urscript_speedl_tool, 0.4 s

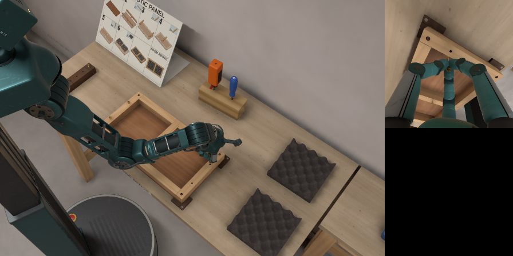R 59 1251 698, -1 100 1, -64 0 -77, 0, tips 0 -9 151, 6 4 152, -7 4 152. Base. Camera 1351, 0 84 55, 100 0 0

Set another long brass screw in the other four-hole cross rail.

speedl(in_tool([0.015, 0.002, 0.005, 0.00, 0.00, 0.04]), a=5)
rq_move(254)
set_thumb([0.000, 0.000, 0.000])
set_index([0.000, 0.000, 0.000])
set_middle([0.002, 0.000, -0.002])
set_base([0.000, 0.000, 0.000])
